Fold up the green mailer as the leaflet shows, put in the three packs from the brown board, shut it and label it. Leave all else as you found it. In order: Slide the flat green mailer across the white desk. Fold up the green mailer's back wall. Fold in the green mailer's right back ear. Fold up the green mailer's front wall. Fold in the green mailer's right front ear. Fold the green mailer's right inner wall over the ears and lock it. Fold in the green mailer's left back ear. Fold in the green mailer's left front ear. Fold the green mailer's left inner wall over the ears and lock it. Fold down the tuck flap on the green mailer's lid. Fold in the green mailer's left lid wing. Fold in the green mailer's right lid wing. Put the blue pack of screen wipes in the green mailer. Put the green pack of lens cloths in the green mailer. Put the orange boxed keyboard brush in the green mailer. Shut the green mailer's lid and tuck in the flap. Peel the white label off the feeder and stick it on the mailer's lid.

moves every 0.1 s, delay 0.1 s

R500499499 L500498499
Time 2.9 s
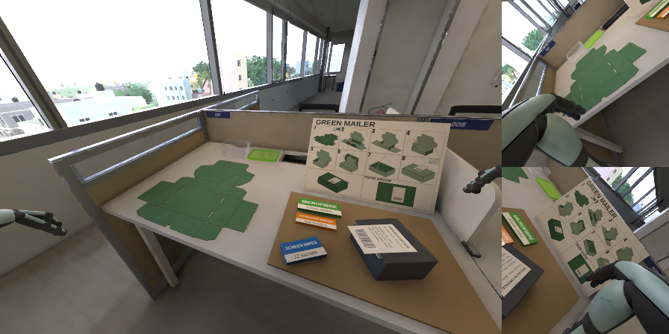C530 R607557304500600500515500599081t513490603i518589604m503590605e631550222 L407558287500600500485500401080t513510603i518411604m503410605e364552214 E509509

R500495498e500492497 L500495498
R500487497501500500500e499479492 L500489497501500500500e500486496
R500479496e498470491 L499481496e499474492
R499473496501500500500e497466493 L499475496e499467493
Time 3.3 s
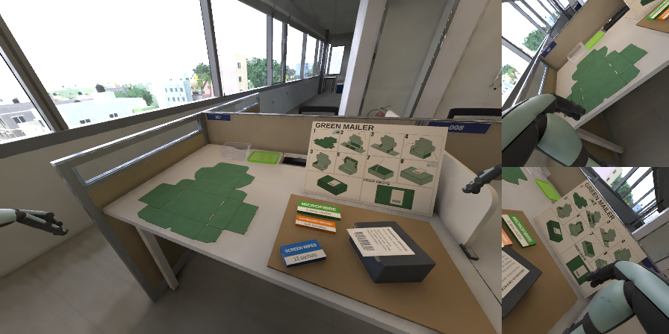C529 R607557305500600501515499599081t513490603i518589604m503590605e631548221 L407558288500600501485501401080t513510603i518411604m503410605e364553215 E509509

R500471497e496469496 L500472497e499467497
R500476499e496475499 L500475499501500500500e499470499
R500478501e496476499 L501476501e499470497
R500479500e497477499 L500479500500500500500e499470497
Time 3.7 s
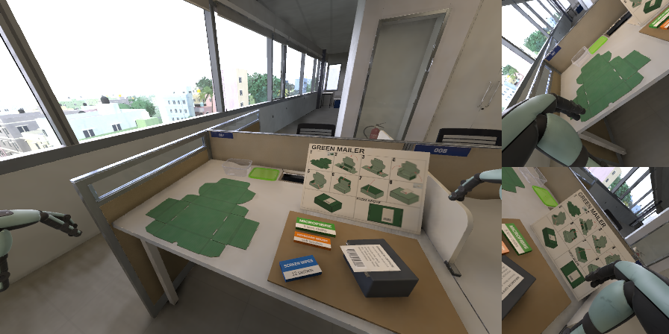C525 R609560313500600501515499599081t513490603i518589604m503590605e631548226 L409561297500600502485502401080t513510603i518411604m503410605e365554222 E509509

R500478499e496477499 L500478499e499470497
R500479499e496477499 L500478499e499470497
R500480500e496477499 L501478499e500470498
R501481500e496477500 L500479500500500500500e500472499
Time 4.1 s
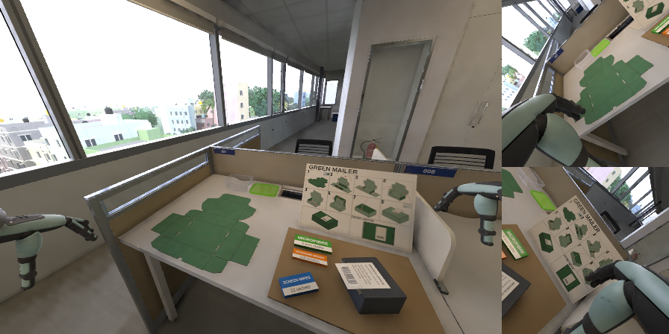C522 R610565321500600501515499599081t513490603i518589604m503590605e631551233 L410566306500600501485501401080t513510603i518411604m503410605e366554229 E509509

R500485501500500500500e496480500 L500484501e500474499
R500491501499500500500e497485500 L500491501500500500500e500480499
R500498500e498493501 L500497500e501491501
L500499500500500500500e500501502
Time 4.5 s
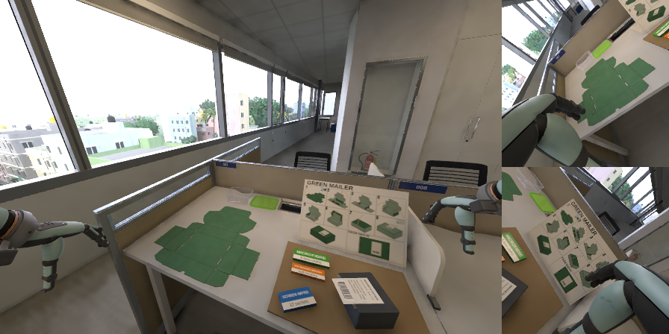C519 R611571327500600500515500599081t513490603i518589604m503590605e630553239 L412572313501600500484500401080t513510603i518411604m503410605e366554234 E509509

hold
L501497499
R500497498
B500501500
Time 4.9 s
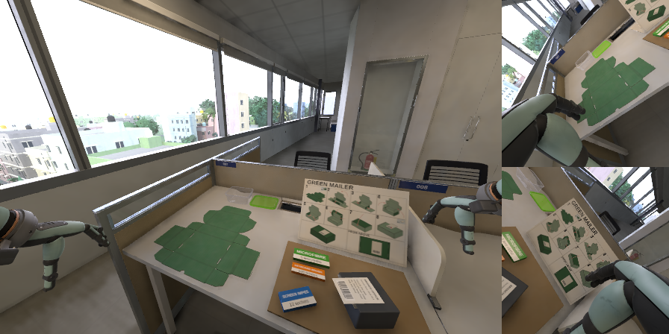C519 R611570327500600500516500599081t513490603i518589604m503590605e630552238 L412571312500600500484500401080t513510603i518411604m503410605e366554233 E509509

B502507498
B504516494
B506525491
B508533489
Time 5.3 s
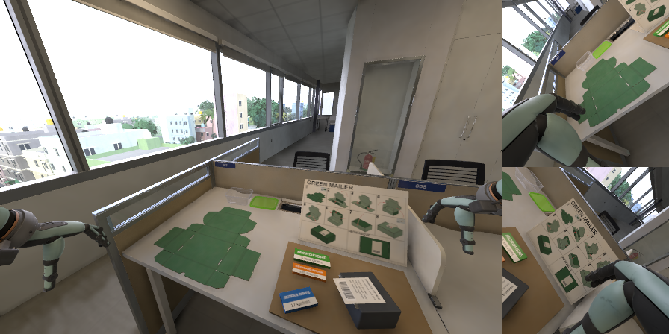C519 R611571327499600500516500599081t513490603i518589604m503590605e630552239 L411570312500600501484501401080t513510603i518411604m503410605e366554233 E509509

B511542486
L497499499 B513549483
B514554481
B515559479
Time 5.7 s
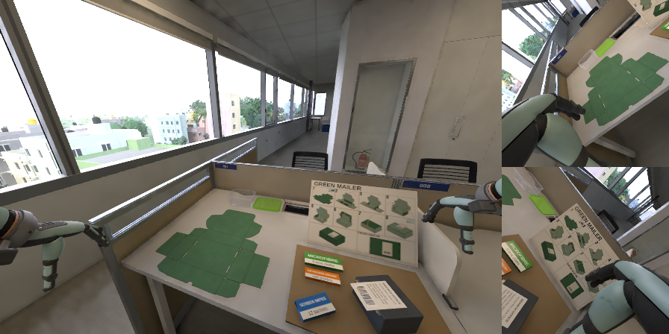C519 R611570327500600500516500599081t513490603i518589604m503590605e632552238 L411571312500600500484500401080t513510603i518411604m503410605e368554232 E509509

B516563478
B517565478
B517566477
B517566477
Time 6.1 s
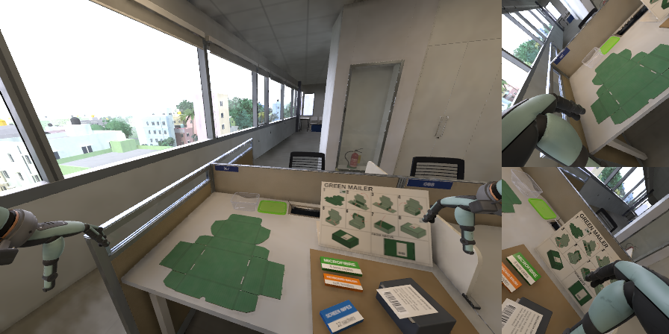C519 R611570327500600500516500599081t513490603i518589604m503590605e634552238 L411571312500600500484501401080t513510603i518411604m503410605e369554231 E509509

B517564478
B516560479
B514556481
B513551483
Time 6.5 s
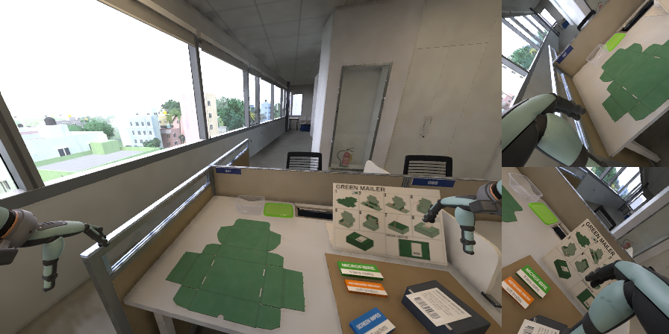C519 R612570327500600500516500599081t513490603i518589604m503590605e634552237 L412571312501600500484500401080t513510603i518411604m503410605e370554231 E509509

B511544485
B509536487
B507528490
B505519493
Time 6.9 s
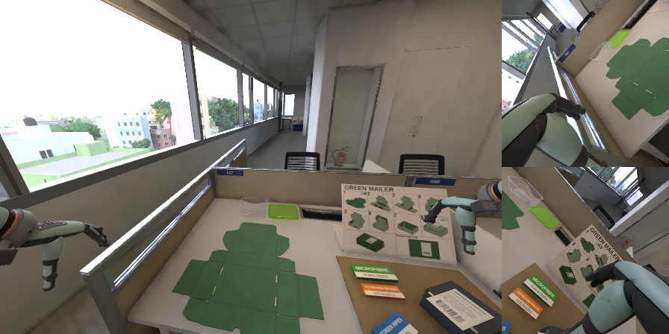C519 R612570327500600500516500599081t513490603i518589604m503590605e633552237 L412571312501600500484500401080t513510603i518411604m503410605e369554232 E510509

B502509497
hold
hold
hold
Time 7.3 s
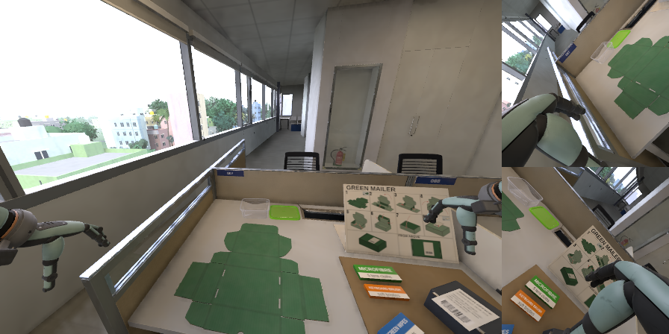C519 R612570327500600500516500599081t513490603i518589604m503590605e631552237 L412571312500600500484501401080t513510603i518411604m503410605e367554233 E509509

hold
hold
Le500503503
Le500511508
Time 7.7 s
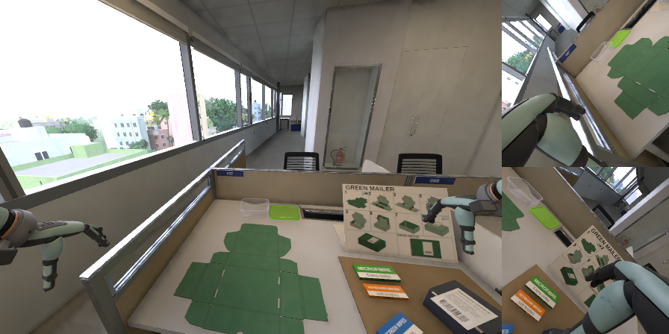C519 R611570327500600500516500599081t513490603i518589604m503590605e631552238 L411571312500600500484500401080t513510603i518411604m503410605e366555234 E509509

Le500515510
Le500516510
Le501517513
R498501500e499501502 L501501501e502516513
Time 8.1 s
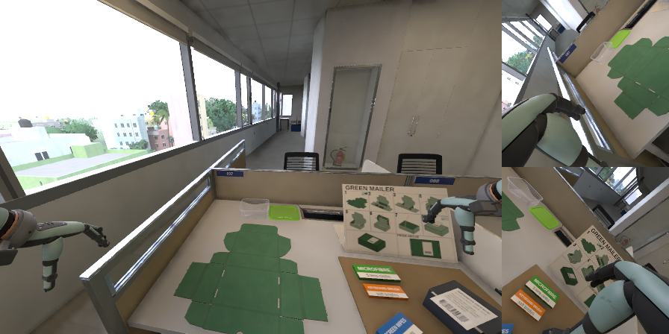C519 R611570327500600500516500599081t513490603i518589604m503590605e630552238 L411571312500600500484501401080t513510603i518411604m503410605e366560237 E509509

R490509503500499500500e499505505 L507509507500501500500e503509512
R481519506e498511510 L513518514500502500500e504505514
R472530510500498500500 L519529523500502500500e505502518
R466535514500497500500e496512511 L525535530501503500500e505496522
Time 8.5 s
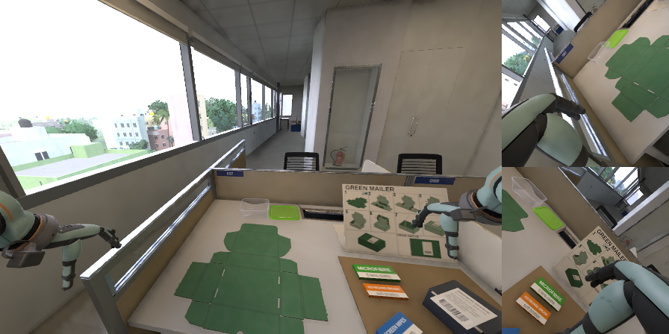C519 R604578330500600500514500599081t513490603i518589604m503590605e629556242 L417578319500600500482500402080t513510603i518411604m503410605e368564245 E509509

R462540515501497500500e490523522 L527540533501503500500e507498526
R460539514501497500500 L527540532501503499500e510509531
R461542513500497500500 L526542532501503499500e515530536
R461540514501497500500 L527540533502504499500e521542537
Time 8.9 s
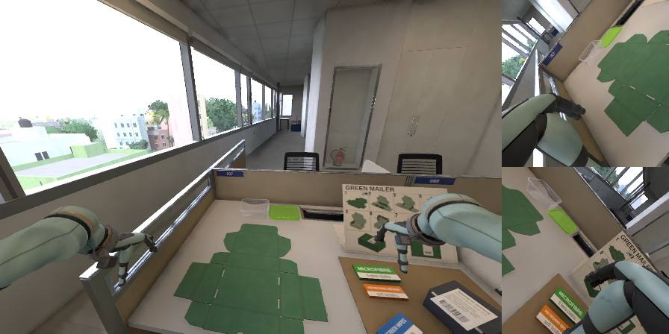C519 R589595336500600500510500600081t513490603i518589604m503590605e626564249 L427595332500600499479499402080t513510603i518411604m503410605e370565255 E509509

R461540514501497501500 L528540532502504499500e525546534
R463538513501497501500 L527539531502503499500e528543529
R465537513501497500500 L526537530501503500500e530539525
R466535512501497500500 L525535528501503500500
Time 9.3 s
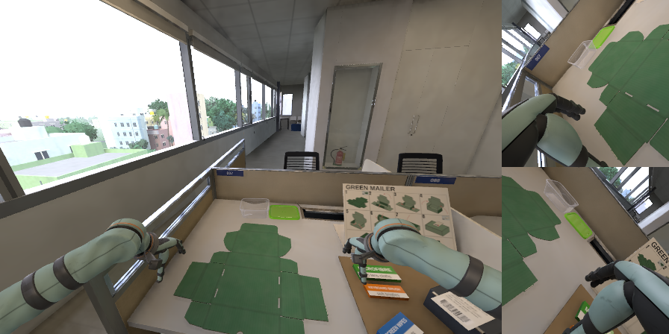C519 R572613342500600500505500600081t513490603i518589604m503590605e618576258 L438613346500600500474500404080t513510603i518411604m503410605e381582269 E509509

R466535512500497500500 L525536528502503500500
R466535512500497500500 L524536528502502500500
R468534512501497500500 L523535527501502499500
R471531511 L520531525501502499500
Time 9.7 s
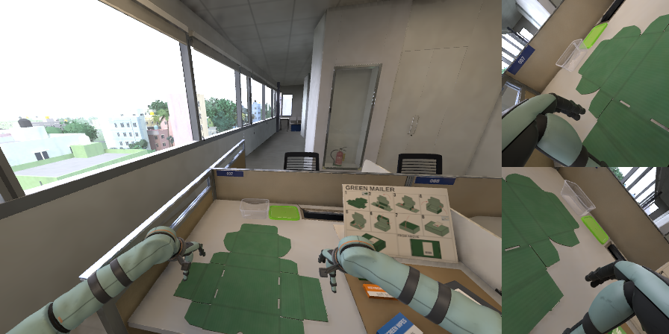C519 R555631349500600500500500600081t513490603i518589604m503590605e603589267 L450631360500600499469500405080t513510603i518411604m503410605e398597280 E509509

R478523508501498500500 L515524519502502500500
R486514504 L511515511
R494506501 L505507504501500500500
L501501500
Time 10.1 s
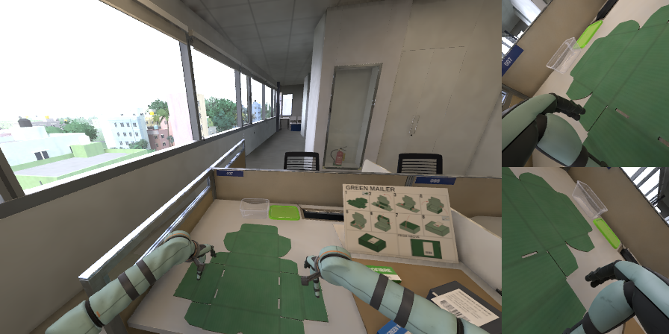C519 R548639351500600500499500600081t513490603i518589604m503590605e597592270 L455639366500600500467500406080t513510603i518411604m503410605e405600283 E509509

hold
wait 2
R500498499
R500497498 L500497499
hold
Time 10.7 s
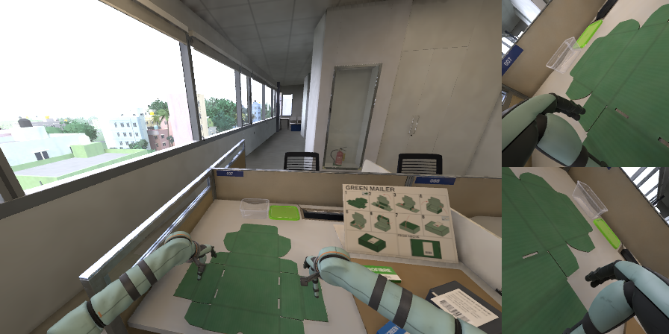C519 R548639351500600501499499600081t513490603i518589604m503590605e596593270 L455639366500600501467501406080t513510603i518411604m503410605e405601283 E509509

R501497499
R501498499
hold
hold
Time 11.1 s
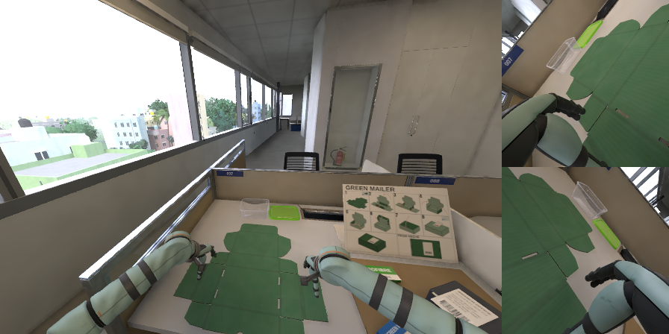C519 R548639351500600501499499600081t513490603i518589604m503590605e597593270 L455639366500600501467501406080t513510603i518411604m503410605e405601283 E509509

E494510
E480534
E461567
E443598
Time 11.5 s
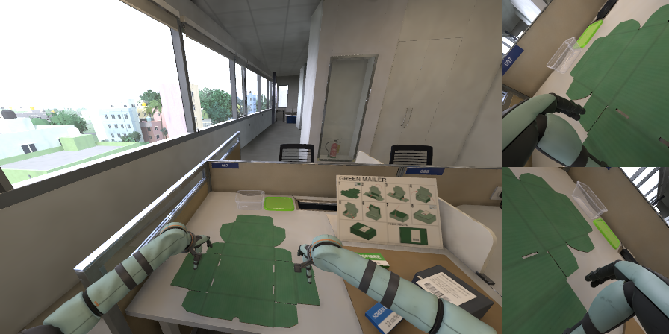C526 R539635355500600501492499600081t513490603i518589604m503590605e593590277 L445636363500600501474501403080t513510603i518411604m503410605e401597277 E505516

E432617
E431620
E439606
E455577
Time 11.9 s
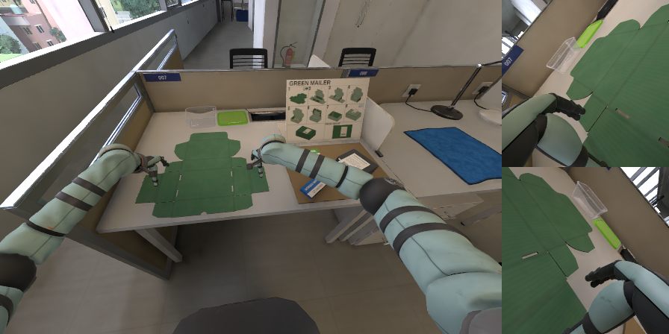C552 R504625365500600501467499594081t513490603i518589604m503590605e577579303 L412625349500600501499501400080t513510603i518411604m503410605e391587254 E491542

hold
hold
hold
hold
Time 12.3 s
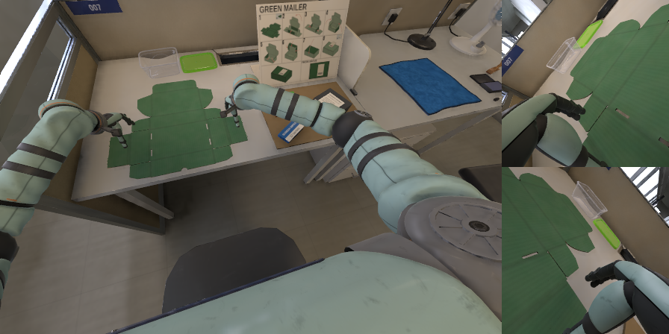C563 R488621367500600501456499590081t513490603i518589604m503590605e567575315 L397622341500600501511501401080t513510603i518411604m503410605e388583244 E484553

hold
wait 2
R500510499 L500510499
R500522499 L500521499
R500525499 L500524499
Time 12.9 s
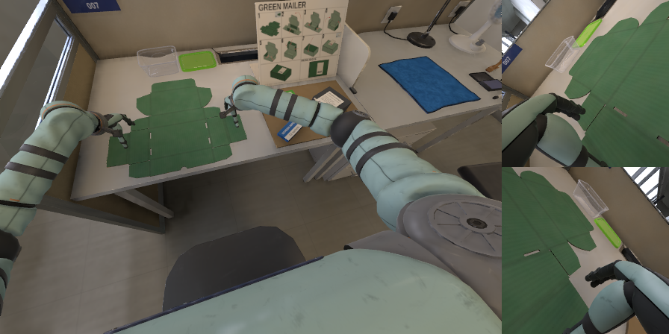C563 R488626368500600501456499590081t513490603i518589604m503590605e566578314 L397626341500600501511501401080t513510603i518411604m503410605e389585244 E484553

R500522499 L500522499
R500517499 L500518499
R500512499 L500512499
R501508498 L501509498
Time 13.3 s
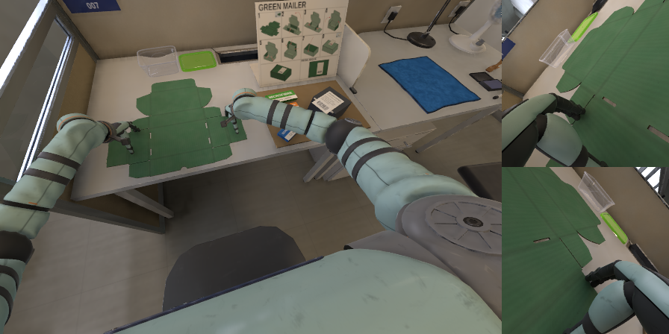C563 R487633368500600501456499590081t513489603i518589604m503590605e564581313 L397633341500600502511502401080t513510603i518411604m504411605e391588244 E484553

R502507498 L501508498
R507507494 L506507495
R513507489m501498501 L512507490
R517507485m500497501 L516507486m501503502
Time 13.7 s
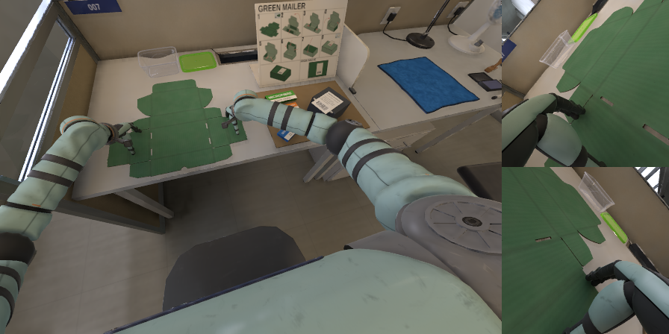C563 R488634367500600501456499590081t513491604i518590604m504592604e565581313 L398634341500600502511502401080t510509603i518411604m502407604e391588244 E484553

R518507484m500496501 L517507484t504502500m501505502
R518507484500501500500t499498499i500498500 L517507484499501499500t505502500m502506503
R518507485i500498501m500495502e520503494 L516507485t506503499m502507502
R518507485 L516507485t507503499m502508502
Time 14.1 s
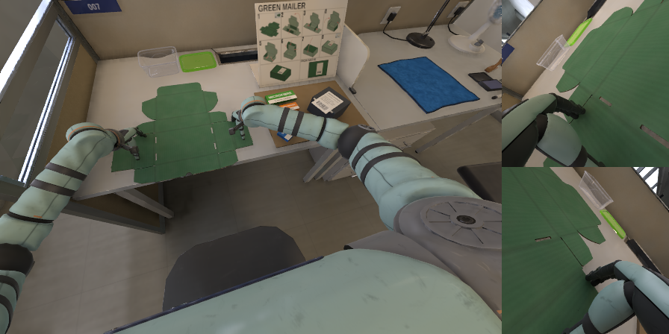C563 R496633360499600501457499590081t514489603i518589604m504591605e575582311 L405633334500600503511503401080t510509603i518411604m502406605e390591239 E484553

R518507484t498499500 L517508485498501500500m502509502
R518507484 L517507485t507502500m502509502
R518507484m499494501 L517507485m502510503
R518507484 L517507485m503511503
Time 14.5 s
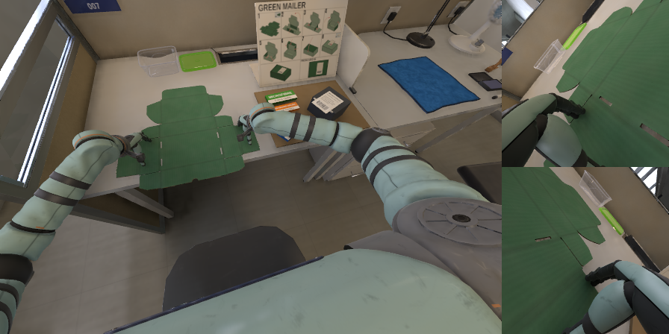C563 R502633355499600502457498590081t514490604i518589604m504592605e582583309 L411633329499600503510503401080t513512603i518411604m503406604e390593236 E484553

R518507484499501499500t497498499 L517507485t505500500m503512503
R518507484 L516507485498501499500m502513502
R518507484i499499500m499493501 L517507485
R518507484 L517507485t504499500m502514502
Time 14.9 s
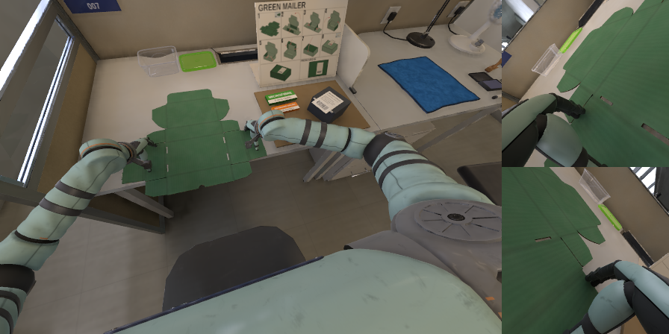C563 R508633349500600502457498590081t513489603i518589604m503591605e589583305 L418633324499600503509503400080t514513602i518411604m504407605e391595232 E484553

R517507484499500500500m499493502 L517507485t503498501
R516507485 L515507486t503497501m501514502
R514507487m500493502 L514507488497501499500t502496501
R510507491i501499500 L509507492t502495501
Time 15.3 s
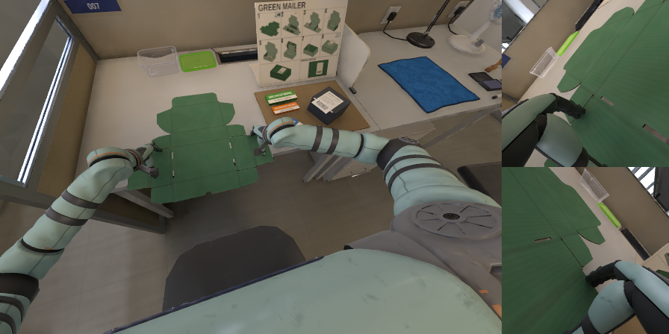C563 R515633343499600502458498591081t513489603i517589604m503591605e597582301 L424633318499600503509504400080t514513602i518411604m504408604e393598228 E484553

Rt498500499 Lt502494502m501515503
R503507498 Lt502494502
Lt502493502m501516503
Rt496502500m501492502 Lt502492502
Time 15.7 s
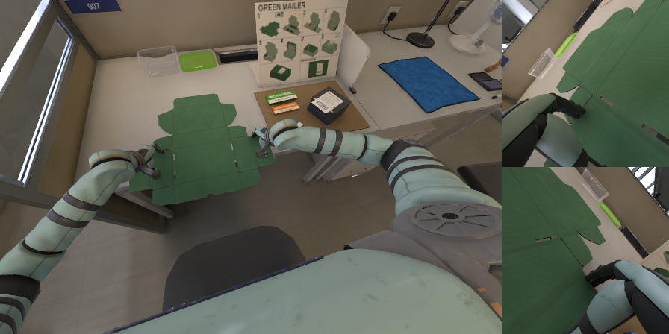C563 R516633342499600502458498591081t513488602i518588604m503591605e598582300 L425633318499600503508503400080t514512602i518411604m503408605e393598228 E484553

Rt498502501i500499500 Lt502492502
Rt498503501i500497501 Lt502491502m501517502
Rt497504501i500496501m500491502 Lt502491502
Rt496505501i500494502 Lt502491502m501518502
Rt497505501i500494502 Lt501492502
Rt497506501i500493502m500490502 Lt501494501m502518503
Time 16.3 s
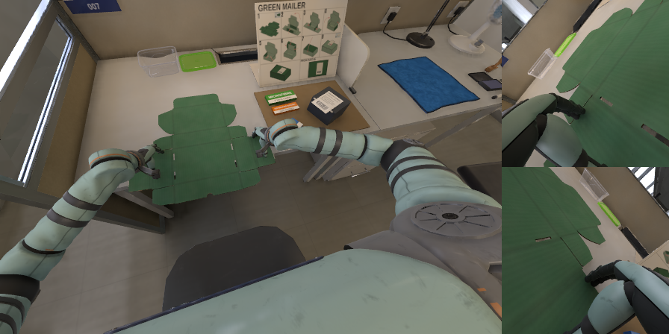C563 R516633342499600502458498591081t513489603i518586605m503591605e598582301 L425633318500600503508503400080t514510603i518411604m503409605e392598229 E484553

Lt501495500
Ri500492501m500490502 Lt501496500m502518503
Rt497506500i500492502 Lm502519502
Rt497504500i500492502m500490502 Lt500496501
Ri500491502 Lm501519502
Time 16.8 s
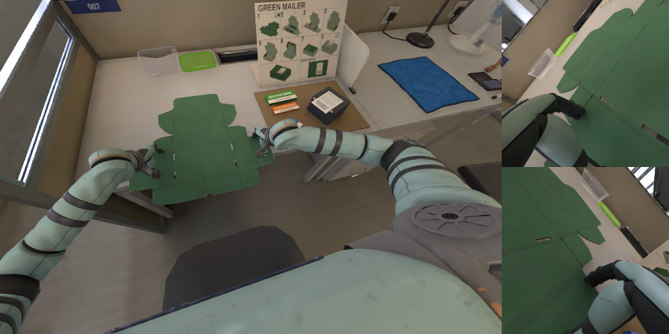C563 R516633342499600502458498591081t513490603i518585605m503590605e598582301 L425633318500600503508503400080t514509603i518411604m504409605e392598229 E484553

Rt496505500
Ri500491501 Lt500495501
Rt497505501i499491502m500490502
Ri499490502 Lt500495501
Rm500490501
Rt498505501
Lm501518501
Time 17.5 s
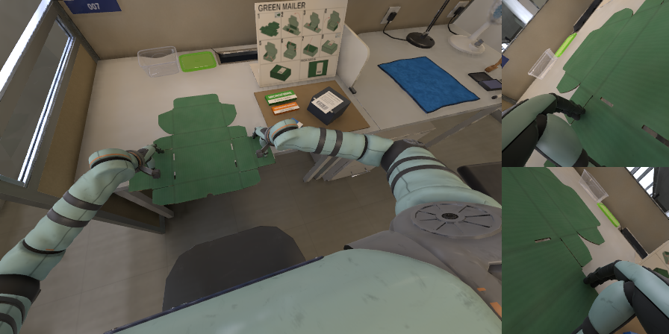C563 R516633342499600502457498590081t512490602i517583606m503590606e598582300 L425633318500600503508503400080t513510603i518411604m503411605e392598228 E484553

Rt498505500 Lt499495501
Rm501490501
hold
hold
Rt499505501
Lm502516502
hold
Rm501491500 Lm501515502
Lm501515502
hold
Lm501514502
Rt500504501 Lt499495501
Rm501490501
hold
Rt500504500
Lm501513503
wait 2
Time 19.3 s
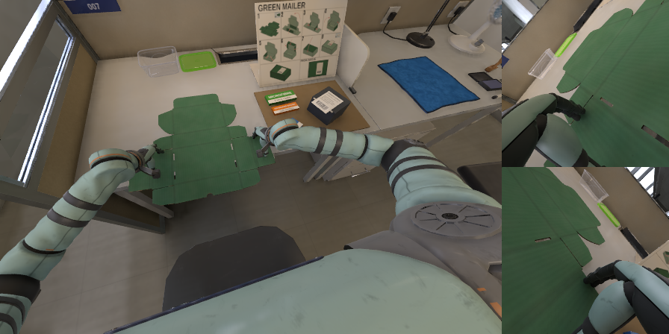C563 R516633342499600502457498590081t512490602i518584606m503590605e598582300 L425633318500600503509503400080t513509603i518411604m503411605e392598229 E484553

R502508498499501499500
Rt500504501 Lm501512502
Rt501504501
hold
Lt498496500m501512501
Lm501511501
Rm501490502
hold
Rt502504501 Lt499496501
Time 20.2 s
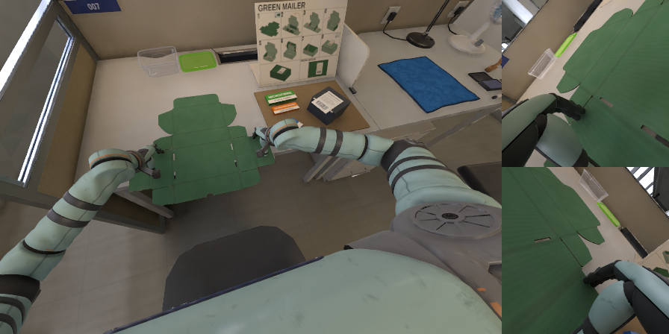C563 R516633342499600502458498591081t513491602i518583606m504590605e598582300 L425633318500600503509503400080t513509602i518411604m503411605e392598228 E484553

hold
Rm500489501 Lm502511502
Ri498491501
hold
R502505498 L501505498
R502495498e501494503 L501495498m501510502
R502485499 L502484498
R500478503498501502500t500499501i500499501m500497501 L506478498t500501501m500504501
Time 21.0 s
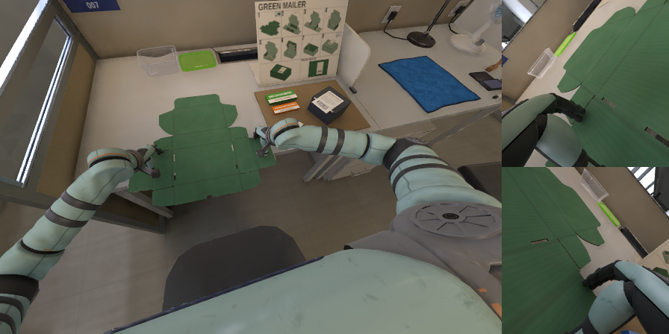C563 R516631341499600501458499591073t514494603i516576607m504582606e599580300 L425631317500600502509502400079t512506603i518411604m505418607e392597227 E484553

R499479507497502506500t499497500i501511498m500507499 L513481498499499500500t501503500m499493499
R497488518494504514500t499496500i501513498m500509499 L527490498t501503500m499491498
R496498530490506521500 L541498499500498500500t501503499m499492498
R495503537489507526500i501505499 L553501500500497500500
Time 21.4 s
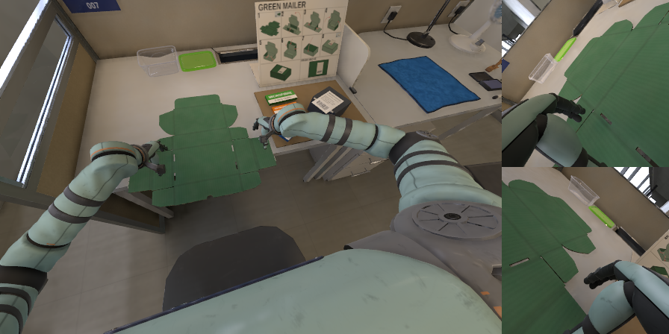C563 R514625349480598492463500593081t513490603i517587605m504588606e600576301 L437626317500600501510501401080t513509603i518411604m504412606e397600234 E484553

R495504539489507528500m500502500 L560502499499496500500
R495504539488507529500 L562501498499496500500t500501500m500499500
R494503539488508529500 L560501498500497500500
R494504539489509528500 L551501498500498500500e540509517
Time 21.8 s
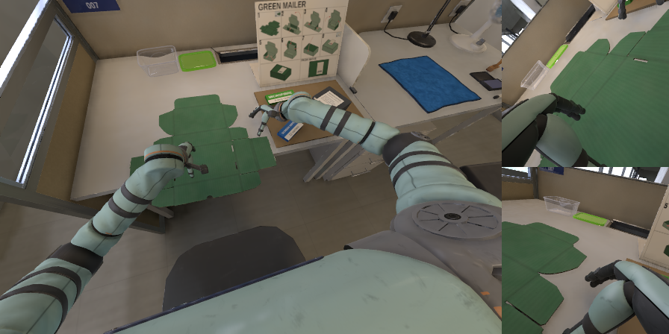C563 R510626363445581479471505596081t513490603i518589604m504590606e598578301 L460627316500600500516500401080t513511603i518411604m504411605e412606241 E484553

R494504537490509526500 L539502498500498500500e530505513
R494503530492507521500i500501500 L525508498501499500500
R495503519495505515500 L513513498503500500500
R496501508498503508500 L505513497506500500500
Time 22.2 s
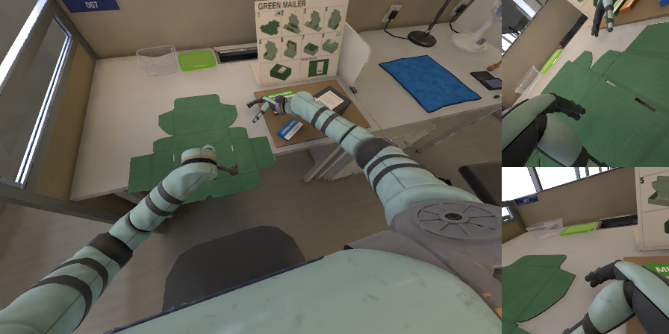C563 R507627378419554476478510597081t513490603i518589604m504590606e585586303 L475629316499600501518501402080t513511603i518411604m504410605e425609246 E484553

R498500500 L501509497510500501500
L500504496512500503500
R498500498500500501500 L500502496513500503500
R488502496499500504500 L500501496513500503500
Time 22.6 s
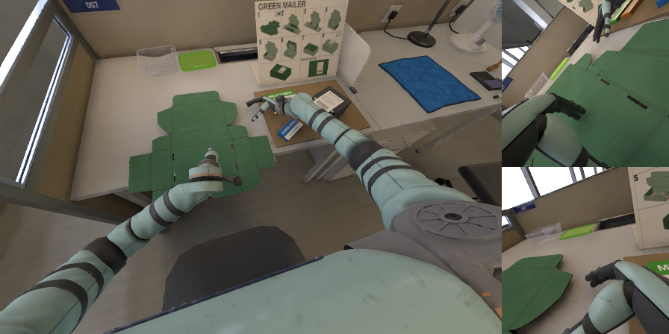C563 R506627379417550477479510597081t513490603i518589604m504590606e582589303 L476632316496599516518517403080t513511603i518411604m504410605e423610244 E484553

R479505494498500507500 L500501496512500502500t500499500
R473506492498500508500 L500501497507500501500
R471505492498501508500 Le496497502
R470503492498501506500
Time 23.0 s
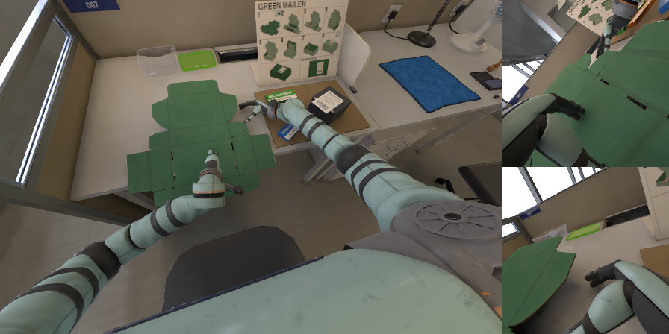C563 R495630376411539475478511597081t513490603i518589604m504590606e573594301 L476633315493595529517530406080t513510603i518411604m504410605e420610241 E484553

R470501491499500504500
R470499491500500503500
R471498492500500502500 L500499500499500500500
R476499493499500501500 L499498501495500499500
